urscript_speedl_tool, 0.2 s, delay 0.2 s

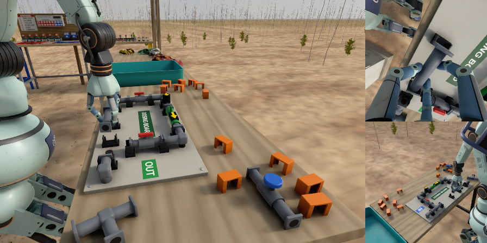R -250 294 639, -7 100 5, 97 6 23, 36, tips 0 -17 148, 25 18 146, -25 17 146. Base. Camera 1197, 0 43 90, 100 1 0

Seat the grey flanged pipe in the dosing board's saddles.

speedl(in_tool([0.000, 0.007, 0.008, 0.08, -0.04, 0.01]), a=5)
rq_move(218)
set_thumb([0.000, 0.000, 0.000])
set_index([0.000, 0.000, 0.000])
set_middle([0.000, 0.000, 0.000])
set_base([0.000, 0.000, 0.00])
